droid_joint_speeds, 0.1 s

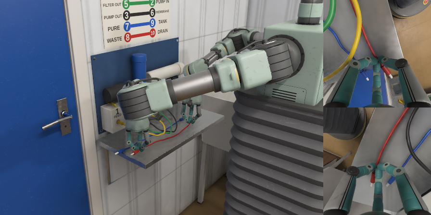R joints 84 19 -113 93 104 -75 99, 485 -62 31, 0 4 -100, 100 -2 0, 1, tips 0 -11 146, 8 4 146, -1 5 142. L joints 69 48 -88 95 102 -91 80, 494 275 31, 0 -4 -100, -100 -9 1, 1, tips 0 11 146, 4 -5 144, -6 -5 143. Torso joints 459. Base. Camera -231 987 628, 60 -70 -39, -76 -65 -1

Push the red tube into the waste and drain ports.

[0.04, 0.02, -0.01, 0.11, 0.01, -0.02, 0.09, 0.96, 0.000, 0.000, 0.000, 0.009, 0.006, 0.008, 0.000, 0.000, 0.000, 0.04, 0.05, -0.01, 0.12, 0.04, -0.05, 0.09, 0.95, 0.000, 0.000, 0.000, 0.000, 0.000, 0.000, 0.000, 0.000, 0.000, 0.000, 0.000, 0.000, 0.00]
